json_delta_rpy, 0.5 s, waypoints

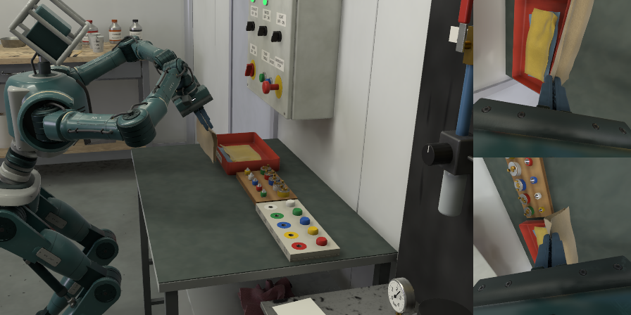R 523 -187 192, 48 0 -88, -88 -1 -48, 2. L 521 -2 193, 50 0 -87, -87 0 -50, 2. Base. Camera 197 -1794 679, 24 91 -34, 97 -25 1

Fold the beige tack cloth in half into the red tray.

{"right": {"position": {"x": 43.0, "y": 61.6, "z": 2.0}, "rotation": {"roll": -0.1, "pitch": -12.0, "yaw": 0.1}, "grip": 0.03}, "left": {"position": {"x": 43.3, "y": 62.1, "z": 3.0}, "rotation": {"roll": 0.0, "pitch": -11.8, "yaw": -0.1}, "grip": 0.03}, "base": {"forward": 0.0, "left": -0.2, "turn_left": 0.0}}
